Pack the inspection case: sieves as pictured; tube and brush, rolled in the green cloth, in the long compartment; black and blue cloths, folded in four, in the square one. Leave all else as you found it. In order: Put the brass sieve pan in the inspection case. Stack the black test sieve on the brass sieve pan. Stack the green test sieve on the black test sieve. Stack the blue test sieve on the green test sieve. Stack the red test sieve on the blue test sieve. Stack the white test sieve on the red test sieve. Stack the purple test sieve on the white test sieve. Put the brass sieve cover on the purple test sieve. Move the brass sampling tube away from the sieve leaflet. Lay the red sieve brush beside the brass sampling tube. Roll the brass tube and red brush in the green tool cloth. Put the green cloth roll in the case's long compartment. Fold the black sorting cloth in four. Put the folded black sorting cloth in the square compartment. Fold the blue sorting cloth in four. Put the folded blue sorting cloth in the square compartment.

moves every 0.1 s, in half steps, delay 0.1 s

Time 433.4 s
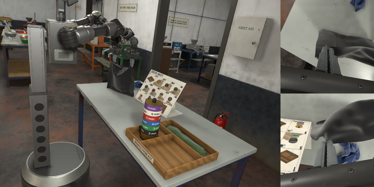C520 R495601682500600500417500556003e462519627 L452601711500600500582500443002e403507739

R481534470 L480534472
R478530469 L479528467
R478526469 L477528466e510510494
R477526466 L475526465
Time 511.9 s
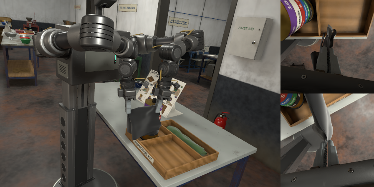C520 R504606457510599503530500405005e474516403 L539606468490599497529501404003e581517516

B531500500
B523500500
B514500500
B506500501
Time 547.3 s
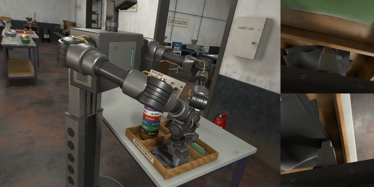C520 R565662443512599507552500414000e522558401 L581662474494600497552500414000e597555524

R500514500 L500510500
R498510501 L500508500
R500506500 Le499494494
hold
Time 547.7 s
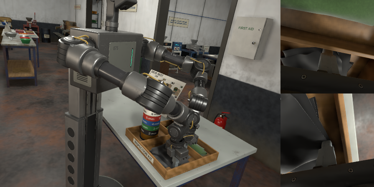C520 R565664443512599507552499414000e522560402 L581664474494600496552500414000e596556523

L500504500
hold
hold
R497504499 L501504494
L502504492
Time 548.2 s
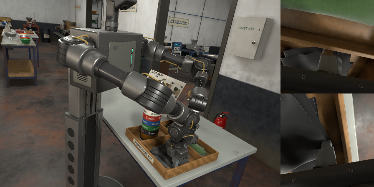C520 R565664443512599507552500414000e522560402 L581664474494600497552500414000e596555522

R496504498 L503502486
L503504486
R493504497 L505504485
L503502486
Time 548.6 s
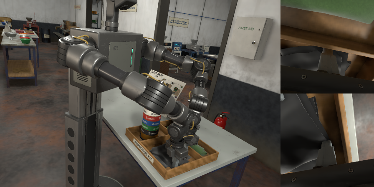C520 R565664443512599507552499414000e522560401 L582664472494600497552500414000e595556521

R493504497 L505504485
R493504497 L504504483
L504502483
R493504497 L503502486
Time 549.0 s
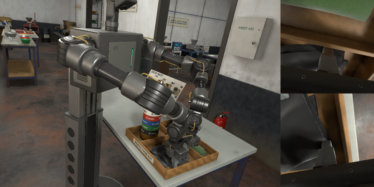C520 R564664443512599507552500414000e521560400 L582664470494600497552500414000e594556519

L502498492
L501490494
R493502497 L500478496
R487502494 L499468498
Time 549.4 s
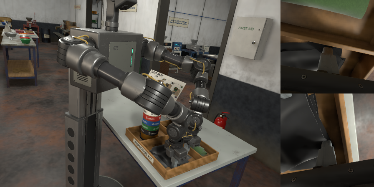C520 R564664442512599507552500414000e521560400 L583662468494600497552500414000e595555518

R484504493 L500462500
R484504493 L501460502
R484502493 L500460500
R484502493 L500464500
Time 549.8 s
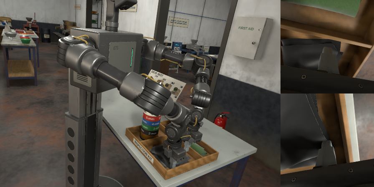C520 R561664441512599507551500414000e520560398 L583655469494600496552500414000e596549520

R484502493 L499470498
R484504493 L499478498
R484502493 L500482500
R485502495 L500488500
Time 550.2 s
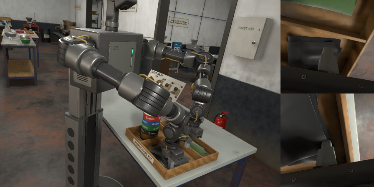C520 R559664440512599507552500414000e519560396 L583650468494600496552500414000e596546521

R490502495 L500494500
hold
hold
hold
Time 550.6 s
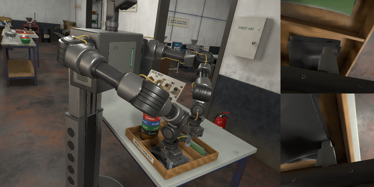C520 R558664440512599507552500414000e518560395 L583649468494600497552500414000e597545521

R497496499 L498498501
R497490499 L498494501500502500510
R500478500 L500488500500500500506
R500466500e504470495 L500482500500500500509
R497444499500498500500e503454489 L500470500
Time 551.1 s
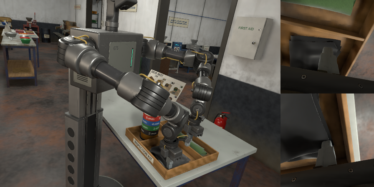C520 R557662440512599507552500414000e518559394 L583648468494600497551500414002e597545521

R492430495498494501510e498446482 L500458500500500500507
R483432492498484504508e495446480 L500448500
R471446487496472505510e493448481 L498448501500500500505
R466458486496464505500e494452483 L499448498
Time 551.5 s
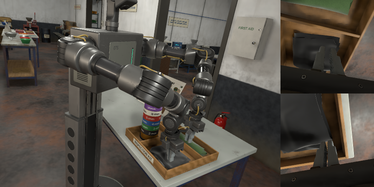C520 R556650439511599507555499417010e518550392 L583641469494600497552500414012e597539522

R462462484495460503505 L497452499500502500504e500462504
R461464482493460504500 L494458499500504500500
R462460484493462504505 L493458497500508500500
R459468483494462506500 L487472498502514499500
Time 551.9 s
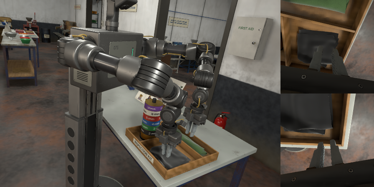C520 R549642436508600506575498434015e516540388 L583631468494600496551499414021e597532523

R461464482496462505504 L489470497502518499504
R462464481496460505500 L486476497502520499500
R461464482493462504505 L485478495499518498500
R462464481493462504500 L483480496499518498500
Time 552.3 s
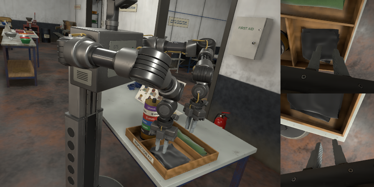C520 R541634432503600503591499458029e514531385 L580625468495600498540500408025e596527522

R463466483495462503503 L485480498501518497505
R466472483498462504500 L485480498502520499500
R468476482498462504500 L485478495501520497500
R471482480498460501500 L485480495499518498500
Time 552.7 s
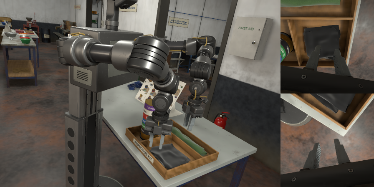C520 R534629429501600500598499480032e511526383 L577621467496600498529500404030e596524520

R472484482500460500504 L485480495501518497504
R473486484500460500500e478478483 L485480498502518499500
R473484484500462500500 L483478496502520499500
R474484481500462500500 L483480496500518500500
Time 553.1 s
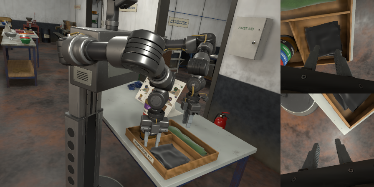C520 R529625426500600500600500507036e507522379 L574617466497600499517499401034e594520519

R474484481500462500504 L485478495499520498504e489474490
R472486482498462501500 L485480495499518498500
R473486484498462501500 L485480495501518497503
R473484484500460500500 L483478496502518499500
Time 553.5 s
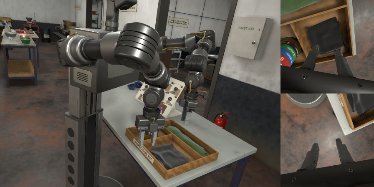C520 R523622422500600500594500535040e502518375 L571613465498600499503499400042e592515517

R473486484501460502504 L485480498502520499500
R474486481500460500500 L486480497499520498500
R474486481500462500500 L485480495499518498504
R476486484500466500500e474482485 L486482497502516499500
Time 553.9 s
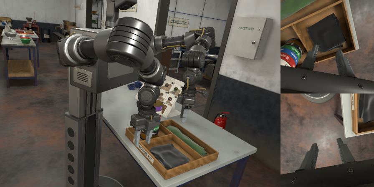C520 R518620419500600500583500556044e498516372 L569609465499600500491500400041e591513516

R478488488501470502500 L487484498502514499500
R485492491500478500500 L492488498500512500500
R490494492500484500503 L494490499499508498500
R495496496 L497496499500504500500
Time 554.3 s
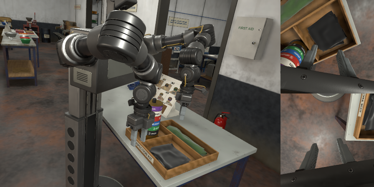C520 R514617416500600500568500573044e493514369 L566606464500600500481500402045e589510514

hold
L500500500
hold
hold
hold
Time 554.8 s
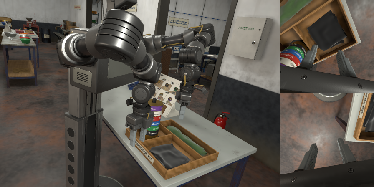C520 R514617415500600500567500574047e492513369 L566606464500600500480500402045e589510514

hold
B496500496
B485500483
B470501465
R489498502 L491496501 B455502447
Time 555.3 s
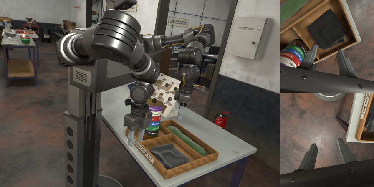C520 R510617416499600500569500573047e489513370 L563606463499600500477500403045e587510514

R482496502 B446503436
L482494503 B442504433
B443504434
B451503445
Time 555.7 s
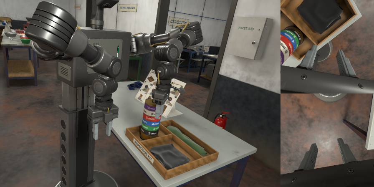C520 R468617423501600500582499558047e438514382 L529605458500600500458500409045e564510502

L511504500 B464502461
L513504498 B480501479
B490501494
R508502497 L508504497 B490501501
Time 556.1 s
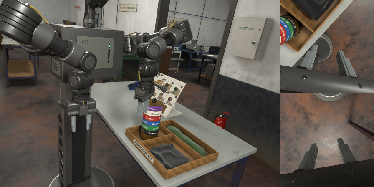C520 R454617428500600500586500551047e420514390 L518605459500600500452500413045e555510500

B482501501
R499498504 B472501501
B462500501
B453500502
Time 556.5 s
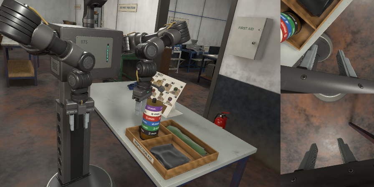C520 R450617434500600500586500551047e416513395 L514606465499600501451500413045e551510505

B446500500
B440500499
B434500500
B430500500
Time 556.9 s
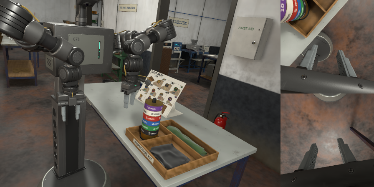C520 R432617454500600500586500551047e398514416 L497606484500600500452500413045e533510526

B427500499
L496496505 B426500499
B426500499
B427500499
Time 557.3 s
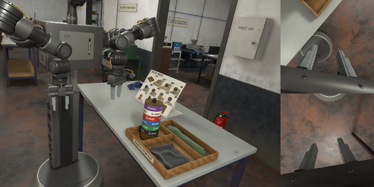C520 R414617474500600500586500551047e383514433 L478606505500600500451500413045e518510543

B431500499
B434500499
B440500499
B446500499
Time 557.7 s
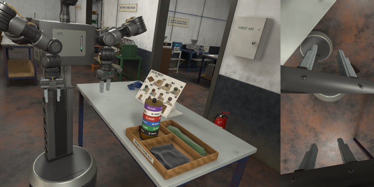C520 R396617495500600500586500551047e364514455 L460606526500600500451500413045e499510564

B454500500
B463500500
B473500500
B482500499
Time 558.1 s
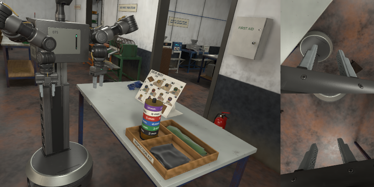C520 R383617510500600500586500551047e349514472 L448605540500600500451500413045e485510581

hold
B498500503
B500500510
B500500518
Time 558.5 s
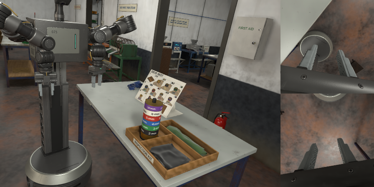C520 R383617511500600500586500552047e349514473 L447606542500600500452500412045e484510584

B500500526
B500500535
L502500504 B500500543
R503500500500498500500 B501500550
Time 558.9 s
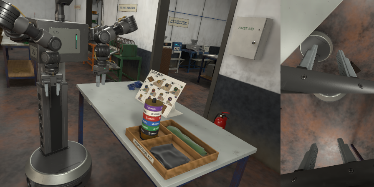C520 R391617513500600500582500558047e358514473 L452606550500600500459500409045e486510592

R503500500 B500500556
B500500563
B500500569
B500500573
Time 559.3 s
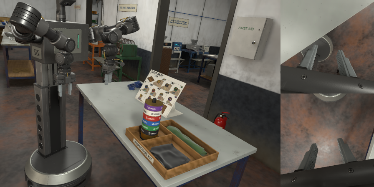C520 R410617521500600500568500573047e387514476 L464606568500600500477500403045e488510618

R501500502 B500500578
L501500502 B500500582
R501500502 B500500585
B500500586
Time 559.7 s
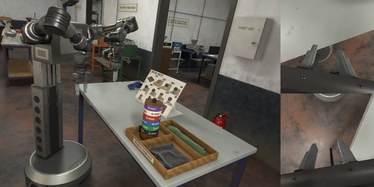C520 R428617534500600500553500585047e411514483 L471606591500600500497500400045e486510640

B500500588
B500500590
B500500589
B500500588
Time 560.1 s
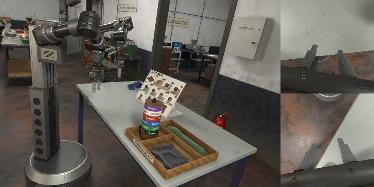C520 R448617557500600500527500596047e449514506 L474606624500600500525500403045e472510679

B500500586
L498498500 B500500584
B500500582
B500500576
